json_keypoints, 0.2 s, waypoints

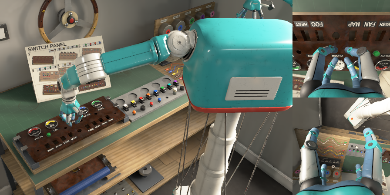R 387 -159 474, 0 0 -100, 0 100 0, 126, tips 0 -73 123, 72 0 123, 0 72 123, -72 0 123. L 102 694 107, 2 1 -100, -99 17 -1, 27, tips 0 21 123, 20 0 123, 0 -20 123, -20 0 123. Base. Camera -996 509 1111, 78 -11 -62, -9 -99 6
{"right": {"points": [386.8, -159.3, 594.1, 386.6, -232.5, 474.2, 386.5, -86.4, 474.1], "thumb": [0.0, -72.6, 123.2], "index": [72.4, 0.0, 123.3], "middle": [0.0, 72.4, 123.3], "ring": [-72.4, 0.0, 123.3]}, "left": {"points": [100.0, 693.2, 227.4, 78.5, 697.9, 107.0, 125.2, 689.8, 107.7], "thumb": [0.0, 20.6, 122.8], "index": [20.4, 0.0, 123.0], "middle": [0.0, -20.1, 123.2], "ring": [-20.0, 0.0, 122.8]}, "base": [0.0, 0.0, 0.000]}

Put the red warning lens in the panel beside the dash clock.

{"right": {"points": [386.7, -159.5, 594.3, 386.6, -232.6, 474.4, 386.5, -86.5, 474.3]}, "left": {"points": [123.6, 647.7, 227.2, 102.2, 651.8, 106.8, 149.2, 643.8, 107.6], "thumb": [0.0, 19.9, 122.1], "index": [20.7, 0.0, 123.1], "middle": [0.0, -20.5, 123.4], "ring": [-20.3, 0.0, 123.0]}, "base": [0.0, 0.0, 0.001]}
